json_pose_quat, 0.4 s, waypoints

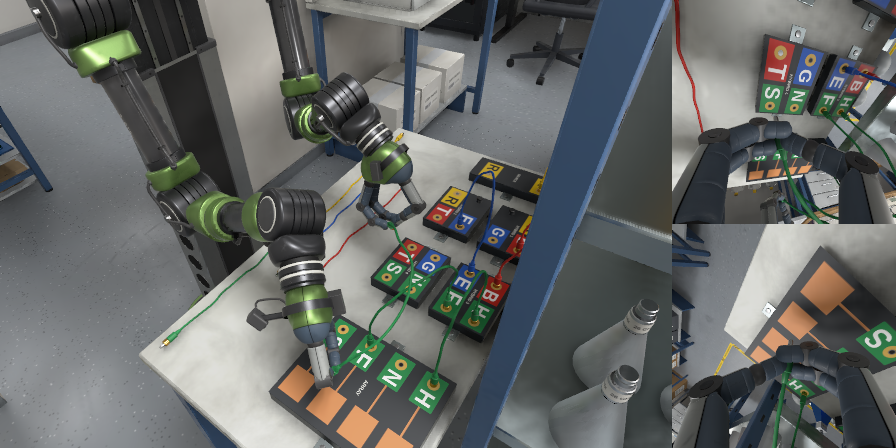R 647 -349 98, 32 -17 -93, -63 70 -34, 0, tips 0 -6 128, 12 1 128, -12 13 131. L 578 -67 130, 28 -20 -94, 95 15 26, 0, tips 0 5 128, 12 -2 128, -12 -13 132. Base. Camera 878 -567 689, -48 55 -69, 79 61 -7
{"right": {"position": [0.647, -0.349, 0.098], "rotation": [0.119, -0.362, 0.914, -0.140], "gripper": 0.000, "thumb": [0.000, -0.006, 0.128], "index": [0.012, 0.001, 0.128], "middle": [-0.012, 0.013, 0.131]}, "left": {"position": [0.578, -0.067, 0.130], "rotation": [0.174, 0.652, 0.737, 0.020], "gripper": 0.000, "thumb": [0.000, 0.005, 0.128], "index": [0.012, -0.002, 0.128], "middle": [-0.012, -0.013, 0.132]}, "base": [0.000, 0.000, 0.000]}

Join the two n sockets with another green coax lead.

{"right": {"position": [0.689, -0.302, 0.083], "rotation": [0.259, -0.256, 0.924, -0.114], "thumb": [0.000, -0.002, 0.127], "index": [0.012, -0.001, 0.127], "middle": [-0.012, 0.000, 0.122]}, "left": {"position": [0.622, -0.088, 0.109], "rotation": [0.286, 0.568, 0.771, -0.029], "thumb": [0.000, 0.001, 0.127], "index": [0.012, 0.001, 0.126], "middle": [-0.012, 0.001, 0.122]}}
